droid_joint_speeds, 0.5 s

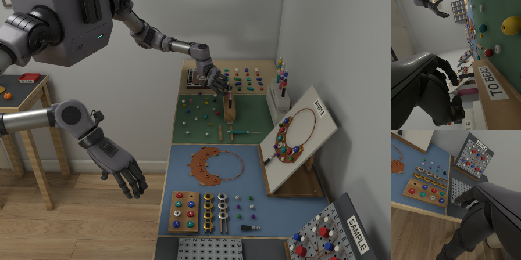R joints -17 70 133 38 -62 46, 430 -400 149, 0 0 -100, 100 0 0, 96, tips 15 -12 123, 26 105 124, 5 106 125, -16 106 122, -40 102 103. L joints -11 47 105 128 -34 -149, 505 313 84, 93 -16 -32, 7 96 -28, 9, tips 15 -30 108, 22 -63 110, 5 -43 74, -11 -40 66, -27 -38 59. Torso joints 560. Base. Camera 879 -974 777, -32 77 -55, 93 38 -1

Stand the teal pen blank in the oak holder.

[-0.02, 0.04, 0.00, 0.00, 0.03, 0.02, 0.00, 0.000, 0.000, 0.000, 0.000, 0.000, 0.000, 0.000, 0.000, 0.000, 0.000, 0.000, 0.000, 0.000, 0.000, 0.000, -0.29, 0.23, 0.47, -0.37, 0.41, 0.66, 0.91, 0.000, 0.000, 0.000, 0.000, 0.000, 0.000, 0.000, 0.000, 0.000, 0.000, 0.000, 0.000, 0.000, 0.000, 0.000, 0.000, 0.000, 0.000, 0.000]
